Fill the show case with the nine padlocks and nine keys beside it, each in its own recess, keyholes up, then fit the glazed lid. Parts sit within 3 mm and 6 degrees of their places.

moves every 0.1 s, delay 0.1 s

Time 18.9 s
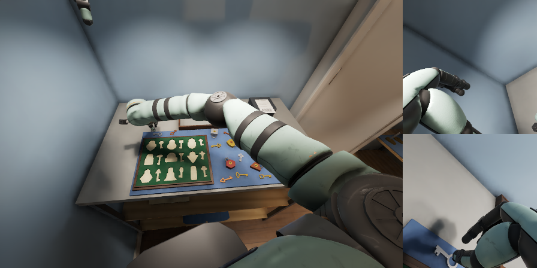C549 R451625368500600500508500600005t513527605i513552605m505537563e517558320 L453511329482598507546514413081t513510603i518411604m503410605e425479247 E478545

hold
R502503498
R502509498500499500500
R502514498
R501517498
R501515499
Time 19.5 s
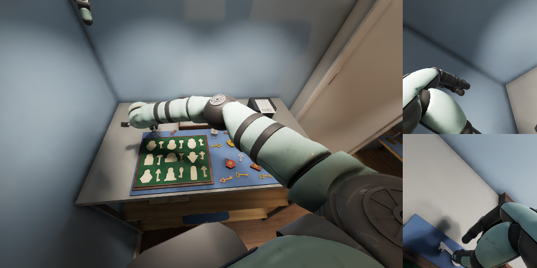C549 R451629368500600500507500600005t513527605i513552605m505537563e516560320 L453511329482598507546515413081t513510603i518411604m503410605e425479247 E478545

R501509499
R501504499
hold
hold
Rt499500500
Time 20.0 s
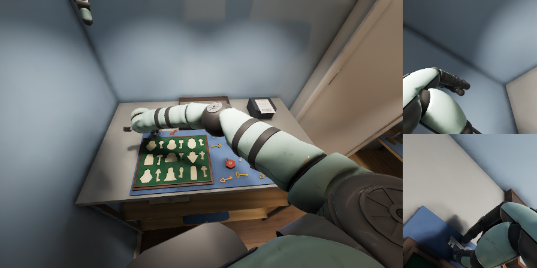C549 R451634368500600500507500600005t513527605i513552605m505537563e515564318 L453511329482598507546515413081t513510603i518411604m503410605e425479247 E478545

R501499499
Rt500504500i500497500
Rt500505500i500496500
Ri500495500
Rt500506499i500495500
Rt500507499i501495500
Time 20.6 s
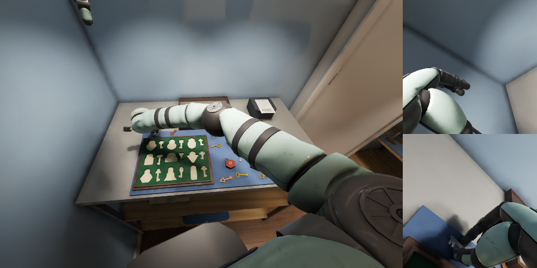C549 R451634368500600500507500600002t513528605i513549605m505537563e515564319 L453511329482598507546515413081t513510603i518411604m503410605e425479247 E478545

Ri501495500
Rt500503500
Rt500502499i500497499m500500499
Rm500500498
Rm500500497
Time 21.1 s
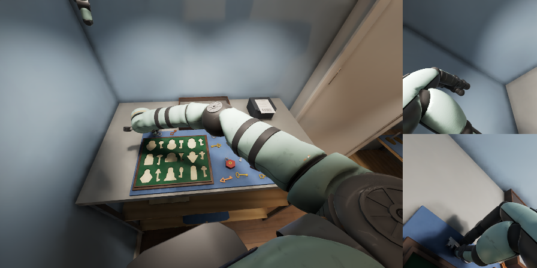C549 R451634368500600500507500600000t513532605i514545606m505537563e515564318 L453511329482598507546514413081t513510603i518411604m503410605e425479247 E478545

hold
R501499499500499500500
R501499498500496500500
R502499498500492500500
R502499499500488500500
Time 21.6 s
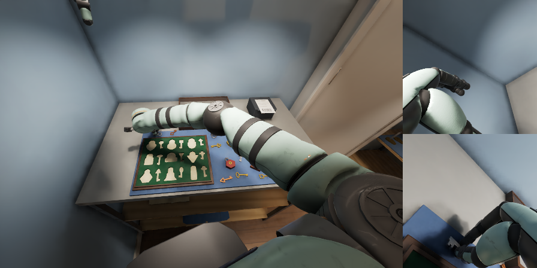C549 R451634368500600501503499600000t513532604i514545606m505537560e516563319 L453511329482598507546515413081t513510603i518411604m503410605e425479247 E478545

R503499499500483500500e514495509
R504499499499479500500
R504499499499477500500
R504499499500477500500
R503499499500476500500
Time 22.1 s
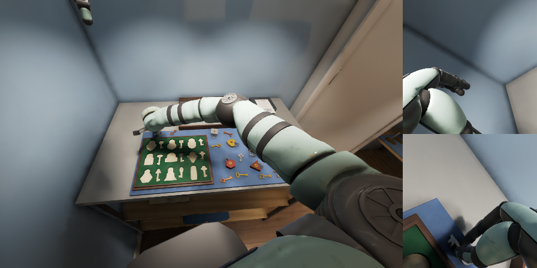C549 R452634368500600500472500596000t513532604i514545606m505537560e525561324 L453511329482598507546515413081t513510603i518411604m503410605e425479247 E478545

R503499500500476500500
R504499500500476500500
R504499499500476500500
R503500499499476500500
R503499499499476500500e507502501
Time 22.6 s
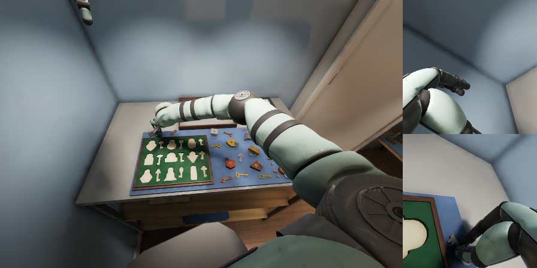C549 R453634368501600501430500571000t514532604i514545606m505537560e533561327 L453511329482598507546515413081t513510603i518411604m503410605e425479247 E478545

R503499499500476501500
R504499499500476501500
R504499499500477500500
R503499499500480500500
R502499499500484500500
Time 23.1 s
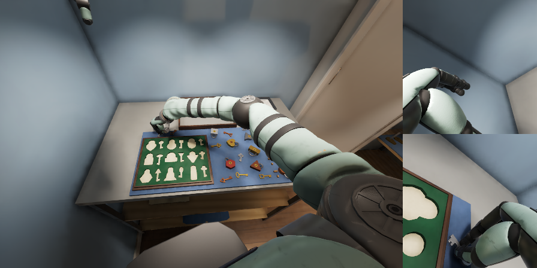C549 R455634368500600500406500535000t514532604i514545606m505537560e537565327 L453511329482598507546515413081t513510603i518411604m503410605e425479247 E478545

R502499499500489500500
R501500498500493500500
R501499498500496500500
hold
hold
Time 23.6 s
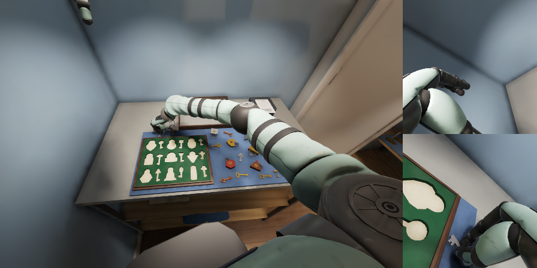C549 R455634368500600500402500519000t514532604i514545606m505537560e536569325 L453511329482598507546515413081t513510603i518411604m503410605e425479247 E478545

hold
R501492499t499501499i500498499
R500484499t500501500i500499500
R500475499t500498500i499504500
R500470498t500493501i499508500m500500501
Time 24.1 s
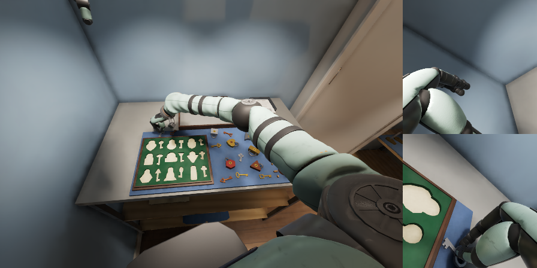C549 R455630368500600500402500519000t513532604i514545606m505537560e537567326 L453511329482598507546514413081t513510603i518411604m503410605e425479247 E478545

R501473498t500494500m500500502
R501481499e501488503
R500490499
Rm500500501
hold
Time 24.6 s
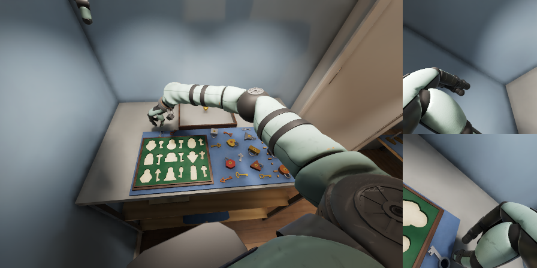C549 R455620368500600500402500519005t513527604i513552605m505537562e539560328 L453511329482598507546514413081t513510603i518411604m503410605e425479247 E478545

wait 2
Rt499496501i499506501
Rt499485502i499518502
Rt499473501i499529500
Rt500469498i500529497
Rt501477497i501519496
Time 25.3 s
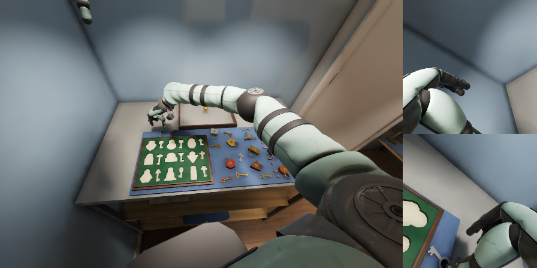C549 R455620368500600500402500519036t512507606i512575607m505537562e539560328 L453510329482598507546515413081t513510603i518411604m503410605e425479247 E478545

hold
hold
hold
Rt500499500i500501500
R500498499500501500500t500507501i500494501
R500498499500504500500t500511498i500487495
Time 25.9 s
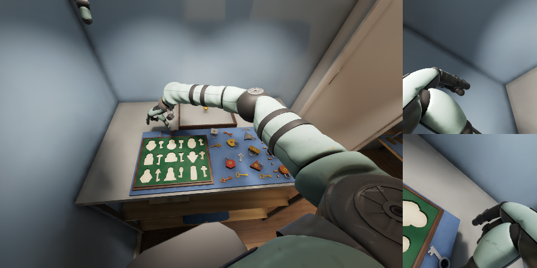C549 R455620368500600500402500520061t513490603i513589604m505537562e539560328 L453511329482598507546515413081t513510603i518411604m503410605e425479247 E478545

R501500499500508500500t500514493i500484489
R502506499500512500500t500512487i500487487
R501512499500514500500t500510489i501490492
R501514499500510500500t500511493i501490497
R500512499501504500500t501510497i501495500
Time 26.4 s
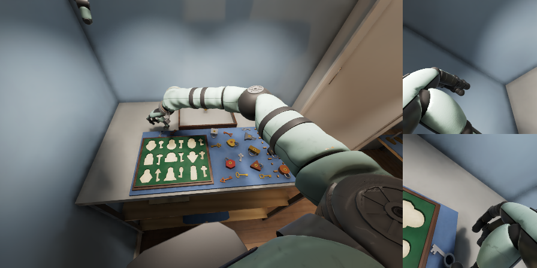C549 R456623368500600500407500536031t513508593i513568592m505537562e540558329 L453511329482598507546515413081t513510603i518411604m503410605e425479247 E478545

R500507499t501506499i501495500
Ri500496500
Ri500496500
hold
Rt500503500
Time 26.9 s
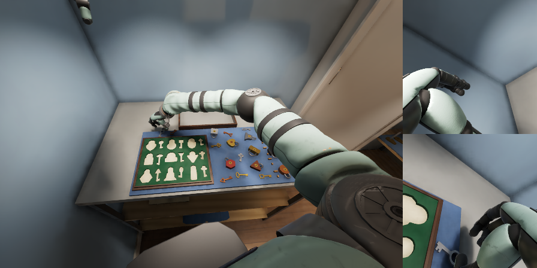C549 R456627368500600500408500539017t514518591i514558592m505537562e539560328 L453511329482598507546514413081t513510603i518411604m503410605e425479247 E478545

Rt499501499i500498499m500500499
R500502498t500504500i501495500m500499500
R500509498500498500500t501504500m500500501
R500514498500496500500t501504500i501495500m500500501
R500516498500497500500t500503500i500495500
R501515498500498500500t500503500i500495500
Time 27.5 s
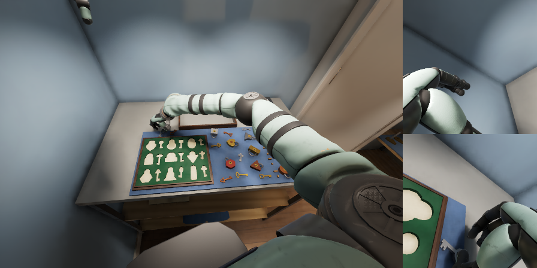C549 R455630368500600500407500537011t514522591i515554592m505536563e538564327 L453511329482598507546515413081t513510603i518411604m503410605e425479247 E478545

R500511498t500503500i500495500
R500506498t500503500i500495500
Rt500503500i501495500
Rt500503500i501495500
R501499499t500504500
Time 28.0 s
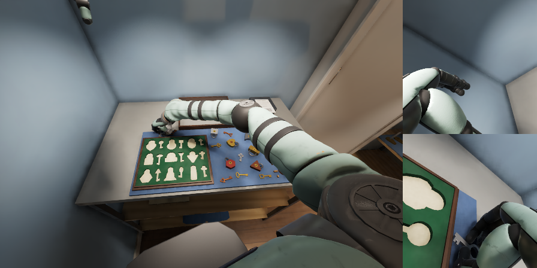C549 R455637368500600500406500535002t515527591i516546592m505536563e537568326 L453511329482598507546515413081t513510603i518411604m503410605e425479247 E478545

Rt500505500
Rt500500499
Rt500502498i500497498m500500499
Rt501503498i501495497m500500497
Ri501496497
Rm500500497
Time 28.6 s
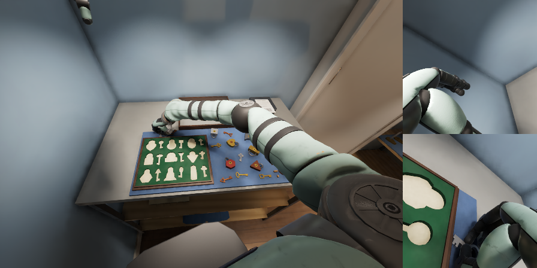C549 R456637368500600500406500535000t515529590i516543592m505536562e537568326 L453511329482598507546515413081t513510603i518411604m503410605e425479247 E478545

Rt500504499i500496498m500500497
R500494498
R500488498m500500497
R500479498
R501468498e505479507
R502465490500496500500i501496497m500501498e510477507
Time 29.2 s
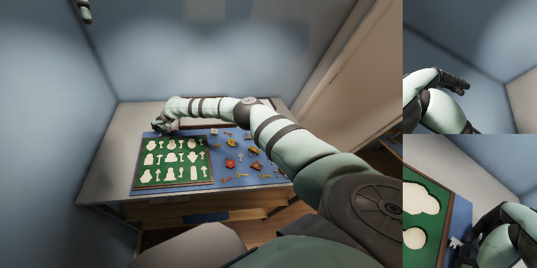C549 R455633368500600500406500535000t514529591i516542592m505537556e538565327 L453511329482598507546514413081t513510603i518411604m503410605e425479247 E478545

R503469478500489500500e516483505
R504480468499484500500e517492503
R506493463499481500500e514501502
R505506467499483500500
R503517477499488500500
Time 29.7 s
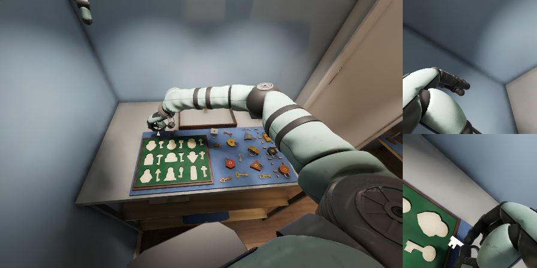C549 R457621356500600501401500514000t514529591i516542591m505538554e546557330 L453511329482598507546515413081t513510603i518411604m503410605e425479247 E478545

R501521486499493500500
R501518493t500505497i500498500
R501510497500499500500
R500503498
hold
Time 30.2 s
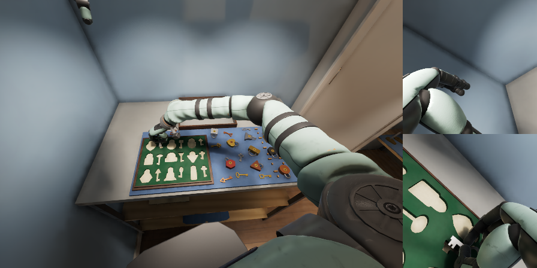C549 R458630349500600500400500502000t514529591i516541591m505537554e547564328 L453511329482598507546514413081t513510603i518411604m503410605e425479247 E478545

hold
hold
R500499500500498500500
R500500500500497500500
R500503499
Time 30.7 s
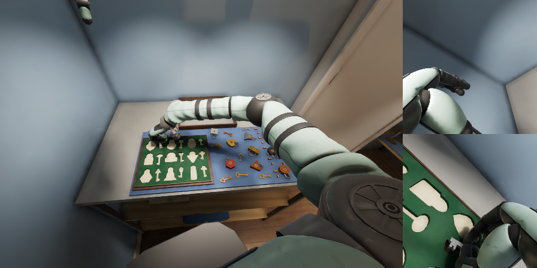C549 R458630349500600500400500500000t514529591i516542592m505537554e547565328 L453511329482598507546515413081t513510603i518411604m503410605e425479247 E478545

R500507499501499500500
R500508499
R500506499
hold
hold
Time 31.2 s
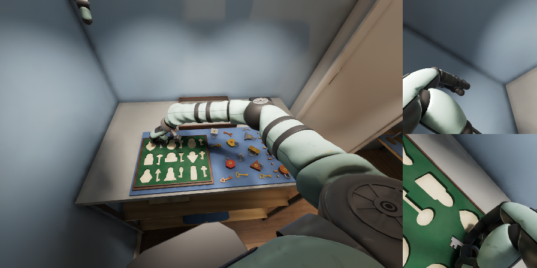C549 R458634350500600500400500498000t514529591i516542592m505537554e546567327 L453511329482598507546515413081t513510603i518411604m503410605e425479247 E478545

hold
Rt501503498
Rt500501499i500499499
Rt500499500i500501500
R501500499t500499500
Rt500498500i500503501
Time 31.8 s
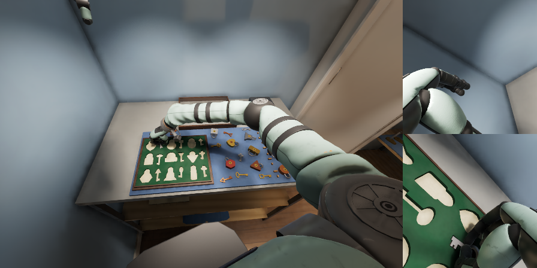C549 R458634350500600500400500498000t514529590i516542591m505537554e546568328 L453511329482598507546514413081t513510603i518411604m503410605e425479247 E478545

Rt500497500i499504501
Rt500493501i499509501m500500501
Rt500493501i498512501m500499504
Rt500494500i498512500m500500504
Rm500500505
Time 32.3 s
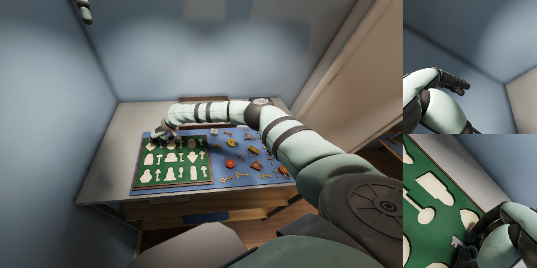C549 R458634350500600500400500498007t514524590i515549591m505537556e546568328 L453511329482598507546515413081t513510603i518411604m503410605e425479247 E478545

Rt501500500i500503500m500500505
Rt501503500i500498501
Rt500504500i500497501
Rt500502501i500501501
Rt500502500i500499500m500500499
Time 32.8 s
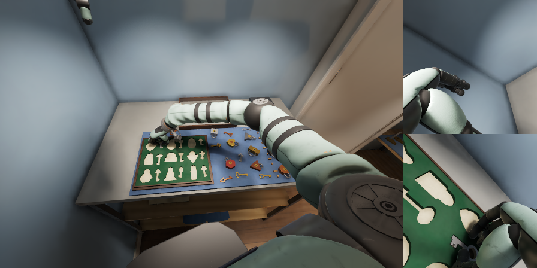C549 R458634350500600500400500498010t514523590i515554591m505537562e546568328 L453511329482598507546515413081t513510603i518411604m503410605e425479247 E478545

Rt500503499i500497499m500500497
hold
Rm500500497
Rt500502500i500498500m500500497
Ri500498500
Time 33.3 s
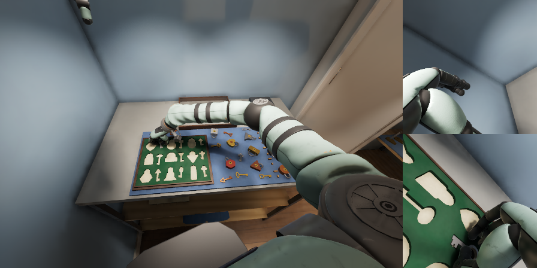C549 R458635350500600500400500498005t514527589i515552590m505537559e546568327 L453511329482598507546514413081t513510603i518411604m503410605e425479247 E478545

Rm500500497
R500497499
R500491499t500499500i500501500m500500501
R501483498t500495501i499505501m500500504
R505473497t500493501i499507501m500500506
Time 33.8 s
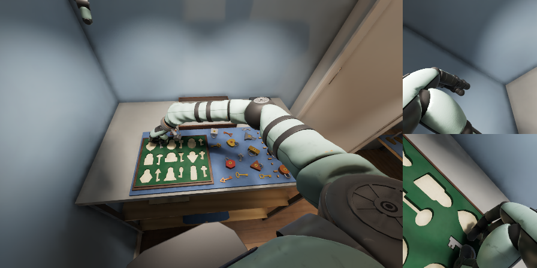C549 R458632350500600500400500498004t514528590i515551590m505537556e546567328 L453511329482598507546514413081t513510603i518411604m503410605e425479247 E478545

R513467497500501500500i499506501m500500505
R532473494500502500500e533477505
R550483491499503500500e549479501
R559492489499504500500
R562497488499504499500
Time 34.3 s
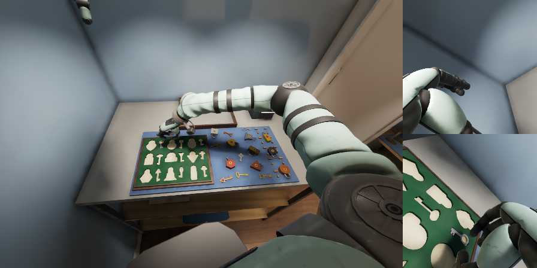C549 R474620347499600501400499502013t514521591i514558591m505537562e562556330 L453511329482598507546514413081t513510603i518411604m503410605e425479247 E478545

R562499488499503499500
R562499488499503499500
R562499488499504499500
R561500488499504499500
R561500488499504499500
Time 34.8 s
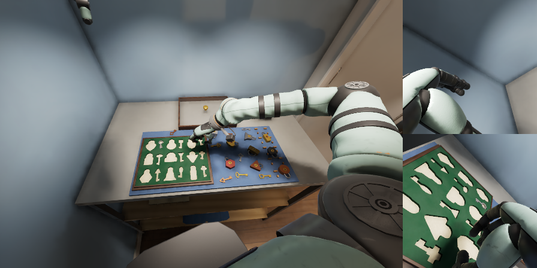C549 R508620341500600501400500510013t514521591i514558591m505537562e592549320 L453511329482598507546514413081t513510603i518411604m503410605e425479247 E478545

R562499488499504500500
R560500489499503500500
R557503489500503499500
R548508491500503499500
R536511493499502499500
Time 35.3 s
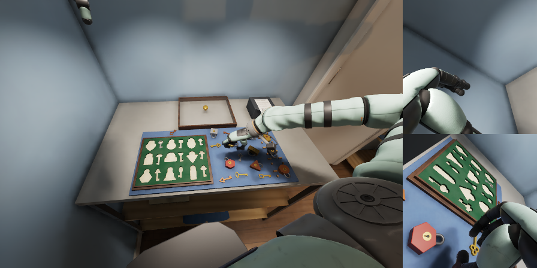C549 R540621335500600501401499516013t514521591i514558591m505537562e613540300 L452511329482598507546515413081t513510603i518411604m503410605e424479247 E478545

R521513496499501499500
R510513498
R503507498
R500501498
hold
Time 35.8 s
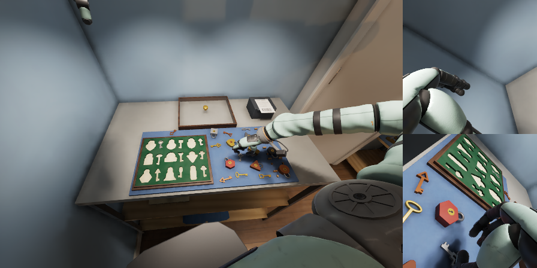C549 R548627334500600500402500518013t514521591i514558591m505537562e616539295 L452511329482598507546514413081t513510603i518411604m503410605e424479247 E478545

hold
hold
hold
hold
R498498499
hold
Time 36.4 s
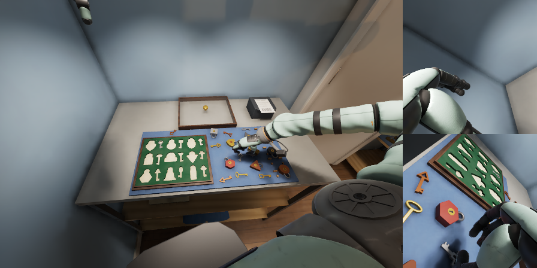C549 R548627334500600500402500518013t514521591i514558591m505537562e616539296 L452511329482598507546515413081t513510603i518411604m503410605e424479247 E478545

hold
hold
R500506500t500505500i500495500
R501513501500501500500
R501516501i500495500
R500516500i500495500e497509507
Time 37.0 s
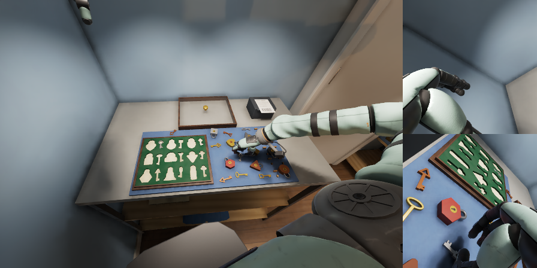C549 R548630335500600500402500518009t514525591i515554592m505537562e616541297 L452511329482598507546515413081t513510603i518411604m503410605e424479247 E478545

R500512499501500500500t500501500i501495500e496507507
R499508498t500501500i501495500
R499504498t500502500i501495500
R500500499t500503500i500495500
R500499499t500504500i500495500
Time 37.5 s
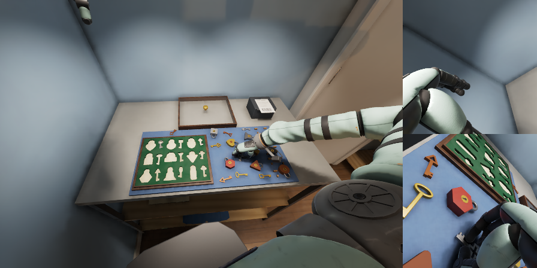C549 R548637335500600500402500519002t514527591i516547592m505537562e615545299 L452510329482598507546514413081t513510603i518411604m503410605e424479247 E478545

Rt500504500i499500500
Rt500500499i500499499
Rt500502498i500497498m500500499
Rt500502498i501495498m500500497
Rt500501499i500497499
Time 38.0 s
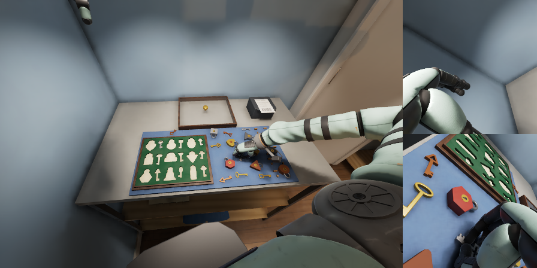C549 R548637335500600500402500519000t515530590i516544592m506537562e614545299 L452511329482598507546515413081t513510603i518411604m503410605e424479247 E478545

Rm500500497
Rm500500497
R500498499t500502500
R500493499
R499485499
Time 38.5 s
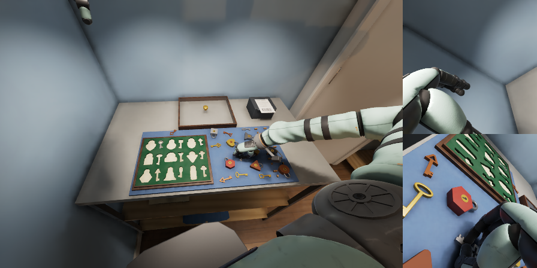C549 R548637335500600500402500519000t514530590i516543592m506537557e615545299 L452511329482598507546514413081t513510603i518411604m503410605e424479247 E478545

R499476499
R496470498
R484469498500498500500
R471472499500496500500
R459481499500495500500
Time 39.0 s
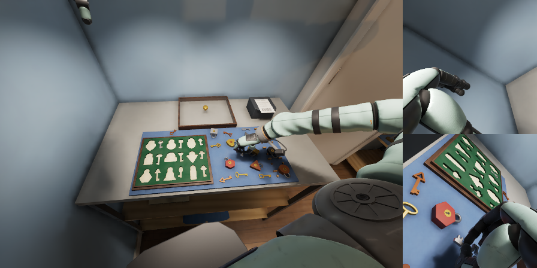C549 R545625335500600500402500517000t514530591i516543592m506537557e615538297 L452510329482598507546515413081t513510603i518411604m503410605e424479247 E478545

R452491499500495500500
R449496499500495500500
R449499499500494500500
R452503498500494500500t501503499i501497499e467515530
R457507498500495501500
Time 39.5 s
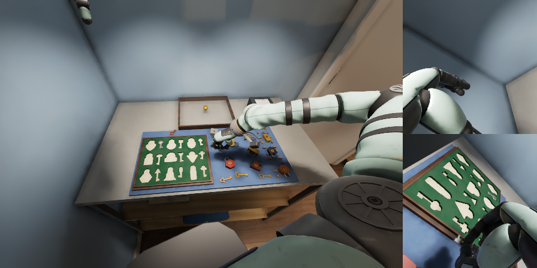C549 R520621335501600500400501507000t514530591i516543592m506537557e604545310 L452511329482598507546514413081t513510603i518411604m503410605e424479247 E478545

R468513498501497501500t501504498i501497498
R480518498501498500500t501505498i501496497m500500499
R491517498i500496497m500500498
R498512498
R500506498i500496498
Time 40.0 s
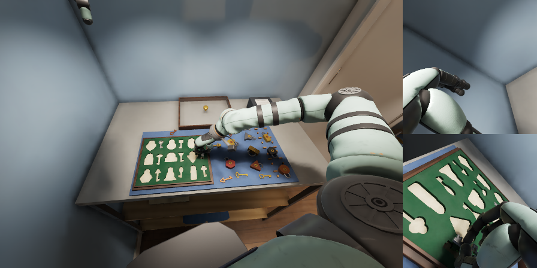C549 R506628335501600500400501501000t515530591i517543592m506537556e592553319 L453511329482598507546515413081t513510603i518411604m503410605e425479247 E478545

Rt501503498i501497498
Rm500500501
Rt500504498i500497499
Ri500498499
R500498500500498500500
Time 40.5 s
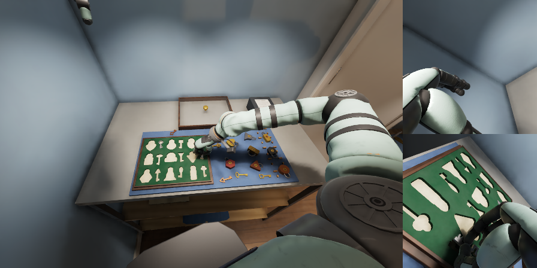C549 R505631335500600500400500502000t515530591i516543591m506537556e592555320 L452511329482598507546515413081t513510603i518411604m503410605e424479247 E478545

R499498500500496500500
R499498499500495500500
R499499499500494500500
R499503500500495500500
R499507499
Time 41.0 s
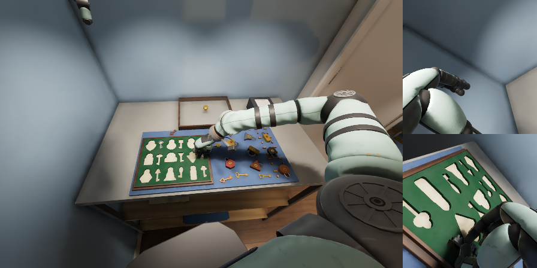C549 R505630335500600500400500495000t514530591i516543592m506537556e591555320 L452511329482598507546515413081t513510603i518411604m503410605e424479247 E478545

R499508499
R500506499
R500503498
hold
hold
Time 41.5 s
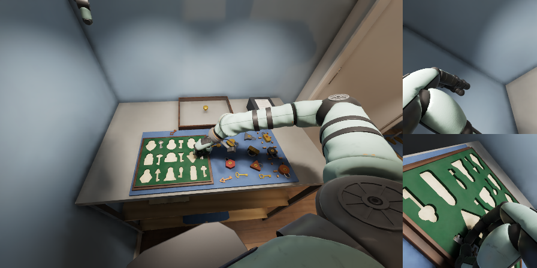C549 R505634336500600500400500492000t515530591i516543592m506537556e590558320 L452511329482598507546514413081t513510603i518411604m503410605e425479247 E478545

R499499498t501504498i501497498m500500501
R499498498500501500500i501496498
R500498498500502500500t501505498m500500499
R500498498t500503498i500497499m500500499
R499499498500501500500
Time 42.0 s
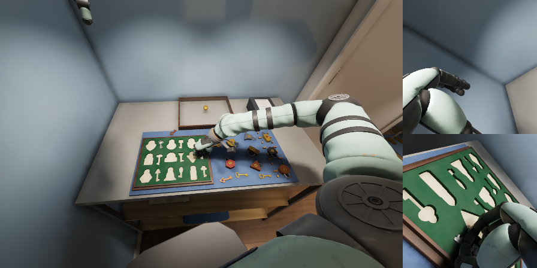C549 R505634335500600500400500493000t515530591i517543592m506537557e591558320 L452511329482598507546514413081t513510603i518411604m503410605e425479247 E478545

Rm500500501
R500500498t501504498
hold
hold
R499498499
